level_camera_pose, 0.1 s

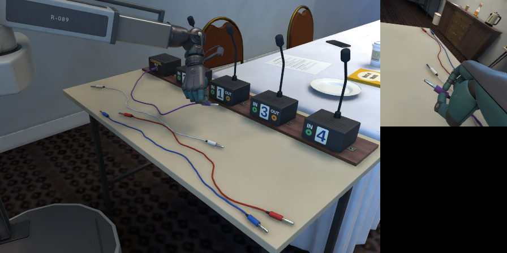R 45 467 980, 24 97 -6, -24 0 -97, 0, tips 19 37 105, 19 56 103, 7 32 71, -8 28 65, -17 31 57. Base. Camera 549, 0 49 87, 100 1 0
R511617495524597494476500403000t500500500i500500500m500500500r500500500l500500500 B500500500

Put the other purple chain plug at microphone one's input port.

R508617501525597498493500400000t502519485i503484488r500500499l501500501
